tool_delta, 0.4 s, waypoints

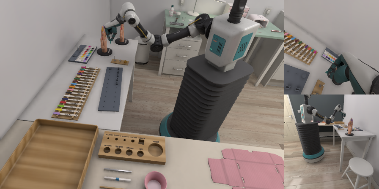R -168 528 1128, -5 100 0, -99 -5 14, 0, tips 16 39 124, 17 51 125, 6 45 63, -10 42 56, -22 41 51. Base. Camera 1516, 6 66 75, 100 -8 0

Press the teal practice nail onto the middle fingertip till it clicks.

R383561457496500501500t501510497i502489496m500499501r500499501l500500500 B500500500
